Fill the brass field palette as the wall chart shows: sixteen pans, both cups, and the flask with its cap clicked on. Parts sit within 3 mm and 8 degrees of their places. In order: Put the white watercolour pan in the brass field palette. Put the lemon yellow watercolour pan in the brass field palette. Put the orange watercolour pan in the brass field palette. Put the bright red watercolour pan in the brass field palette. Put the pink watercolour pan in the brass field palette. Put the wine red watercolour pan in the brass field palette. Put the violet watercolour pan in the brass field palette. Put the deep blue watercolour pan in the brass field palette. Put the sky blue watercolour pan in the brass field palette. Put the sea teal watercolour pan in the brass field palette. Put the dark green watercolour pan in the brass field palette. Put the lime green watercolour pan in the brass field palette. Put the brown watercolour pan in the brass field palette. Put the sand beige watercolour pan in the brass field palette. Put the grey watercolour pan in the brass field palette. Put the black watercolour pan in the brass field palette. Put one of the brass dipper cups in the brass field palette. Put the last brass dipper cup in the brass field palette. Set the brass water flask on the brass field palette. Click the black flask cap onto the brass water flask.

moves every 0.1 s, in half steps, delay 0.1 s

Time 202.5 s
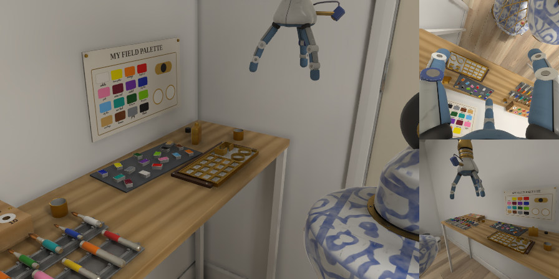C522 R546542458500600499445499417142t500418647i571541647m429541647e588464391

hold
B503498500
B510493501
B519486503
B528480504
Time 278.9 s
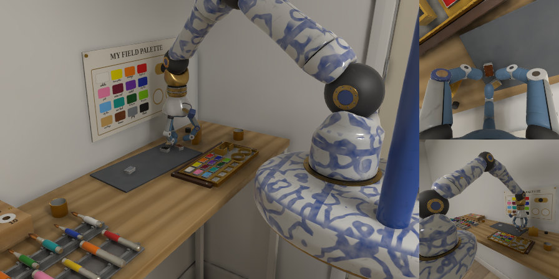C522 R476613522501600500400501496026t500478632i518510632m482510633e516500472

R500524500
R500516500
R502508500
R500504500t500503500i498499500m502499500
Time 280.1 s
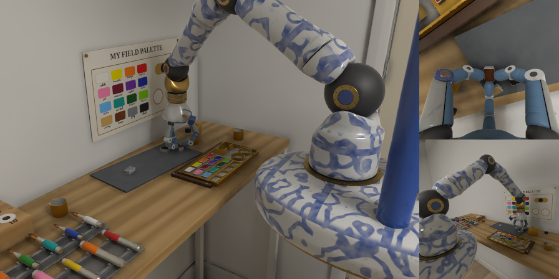C522 R476618522500600500400500496017t500482633i515509632m488507632e515503473

R515474482500512500500
R530478464500526500500i497496498
R546482442500542500500
R558488426500554500500
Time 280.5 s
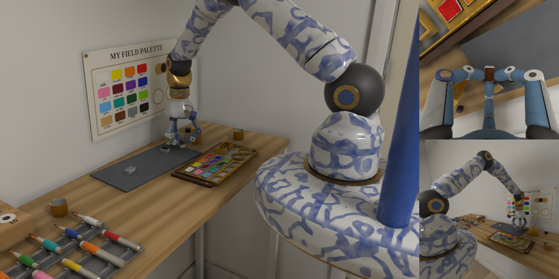C522 R479613518500600500400500505016t500482633i514510633m488507631e517497469

R565492421498560500500
R566494419498560500500t500502498i498496497m500500501
R566496419498560498500
R566498419498560498500m501500499
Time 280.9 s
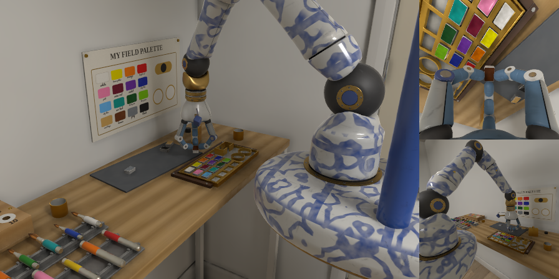C522 R492611501499600500411499546016t500482633i514510633m488507631e522486458

R563502423498558498500
R560506427500556498500
R548508441500546500500e512484465
R535510457498532500500i497498499
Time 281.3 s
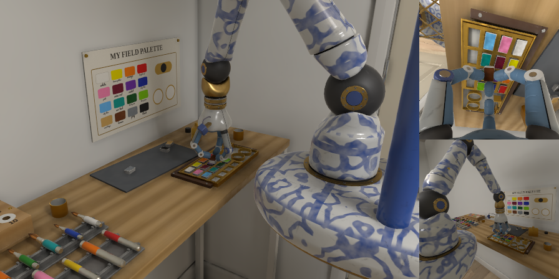C522 R506611484500600500440500580016t500482633i515509632m489507631e527479448

R520508477498518498500t500501500
Rt500501501i500501502m500500502
Rt500504501i497499502m502499502
Rt500504501i497498501
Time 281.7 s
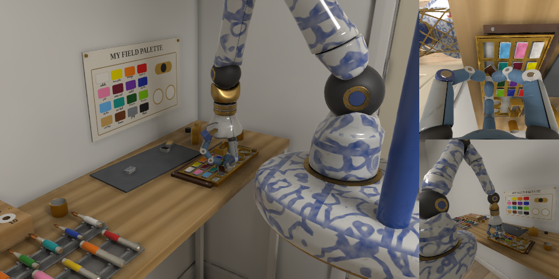C522 R511613478500600500453500588012t500485632i512507631m489507631e528478445

R500500500500500500500t500504500i496498500m504498500
Rt500504500i496497500m504497500
Rt500504500i496497500m504497500
Rt500502500i498499500m502499500
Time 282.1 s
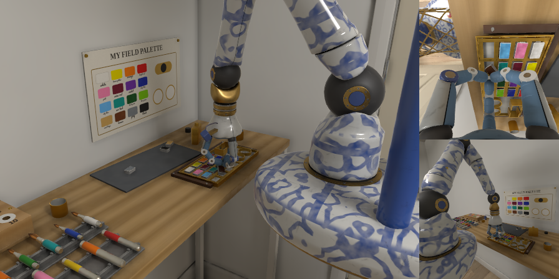C522 R511613478501600500453500588004t500489632i509505633m492505632e528478445

R500498500502494500500t500493500i507504500m493504500
R500498500504482501500t500489501i510506500m490506500
R498500500506470503500t500491500i509505500m491505500
R498500502510460504500i505503500
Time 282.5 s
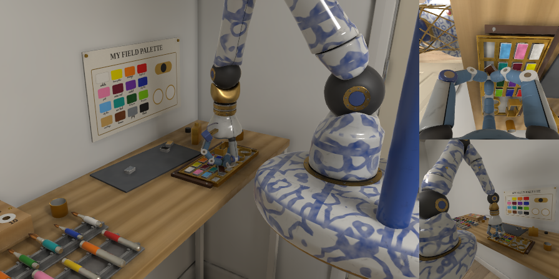C522 R511612478500600501448499585012t500485633i512507633m489507633e528477445

R498498502510454504500
R498500502509454506500
R498502502509454508500
R497500504509454508500
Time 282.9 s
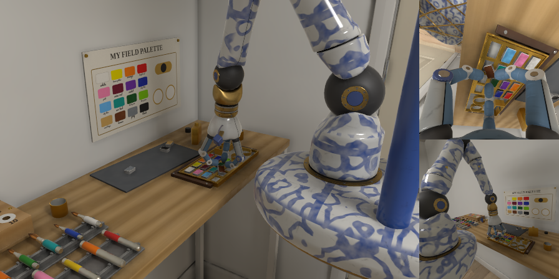C522 R510613479496600508424492564022t500481632i517510633m483509633e532476447

R500500502507460505500
R500502502505470505500
R500502502503482505500
hold
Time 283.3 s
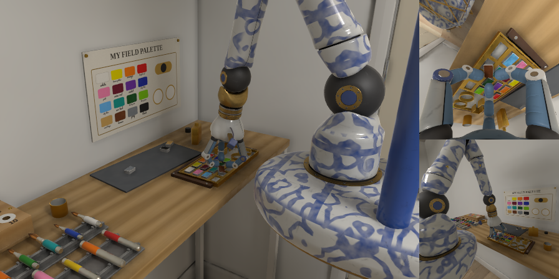C522 R510613480489599511409485539022t500481632i517510633m483509633e536475453

hold
R498502498
R498508500t500498500i502501500m498501500
R500514500498502500500
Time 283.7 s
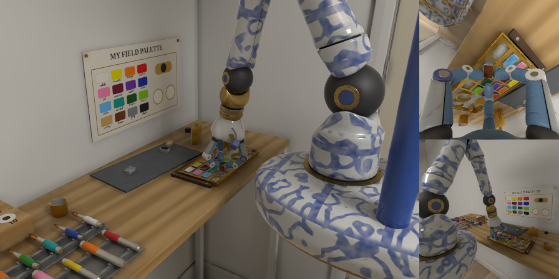C522 R510613480487599511408484535022t500481632i517510633m483509633e537475454

R500518500
R500516502
R500510500
Rt500503500i497499500m503499500
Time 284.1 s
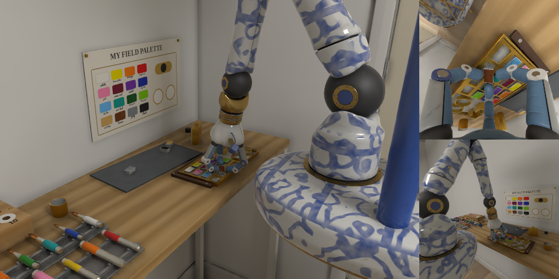C522 R509617480487599510408484536026t500479632i519511633m482510633e535477458

Rt500506500i495497500m505497500
R500500500
Rt500504500i495497499m505497499
Rt500500499i498498498m502499499
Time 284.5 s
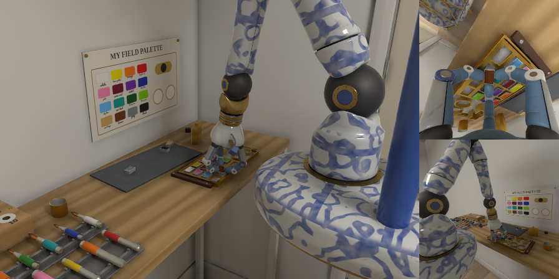C522 R509617480487599510408484536020t500483633i516510634m485509633e535477459

Rt500501498i496497497m503499498
R500498500m502499498
R500488500i497497498
R500480500500502500500i498497498m501500499
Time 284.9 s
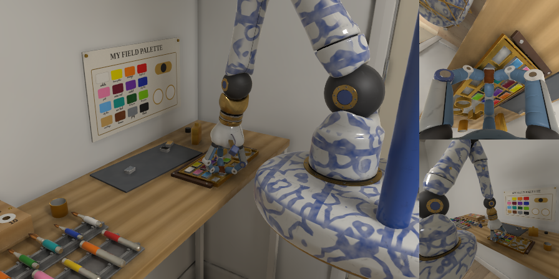C522 R509617480487599510408484536018t500482633i515509633m487508632e535477458

R502482500494514497500
R502488498489528494500
R503494496483542493500m500499500
R503498496479552495500
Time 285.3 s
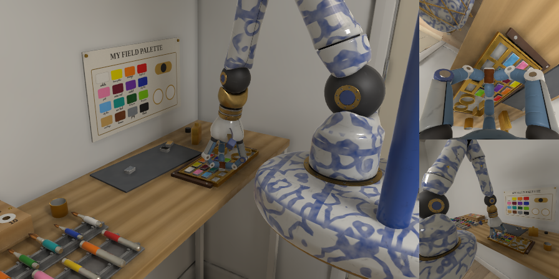C522 R510614479490599507412488546018t500482633i515509633m487508632e536475454

R505500497476556496500
R504500499476556498500
R504502499482546501500
R502502498486532502500
